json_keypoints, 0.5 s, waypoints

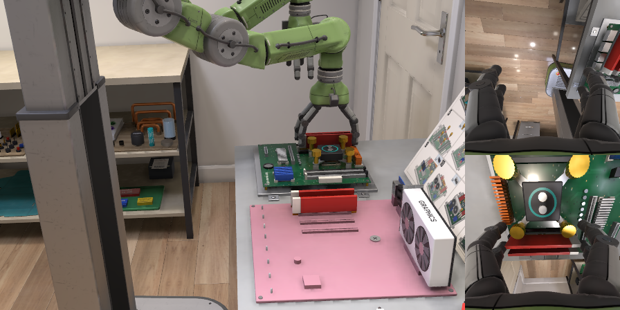R 494 104 56, -2 -2 -100, -100 -8 2, 114, tips 18 -65 147, 18 65 147, -18 72 145, -18 -71 145. L 434 356 169, 0 0 -100, 13 -99 0, 126, tips 18 74 147, 18 -74 147, -18 -74 147, -18 74 147. Base. Camera 368 -1186 588, -8 91 -41, 100 7 -4
{"right": {"points": [495.7, 106.4, 175.9, 560.6, 109.5, 54.7, 426.9, 98.8, 57.1], "thumb": [18.4, -65.3, 146.6], "index": [18.4, 64.9, 147.0], "middle": [-18.4, 71.6, 144.6], "ring": [-18.4, -70.9, 144.9]}, "left": {"points": [434.4, 356.7, 289.0, 443.9, 284.0, 169.1, 424.5, 428.8, 168.8], "thumb": [18.4, 74.0, 146.6], "index": [18.4, -74.1, 146.5], "middle": [-18.4, -74.1, 146.5], "ring": [-18.4, 74.1, 146.5]}, "base": [0.0, 0.0, 0.000]}

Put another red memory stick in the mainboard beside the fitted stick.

{"right": {"points": [494.5, 105.4, 175.5, 560.9, 108.3, 55.0, 427.0, 97.5, 55.9], "thumb": [18.4, -65.2, 146.6], "index": [18.4, 65.2, 146.9], "middle": [-18.4, 22.8, 147.8], "ring": [-18.4, -22.8, 147.8]}, "left": {"points": [435.6, 356.7, 288.4, 444.9, 284.0, 168.5, 425.5, 428.8, 168.3]}, "base": [0.0, -0.1, 0.000]}
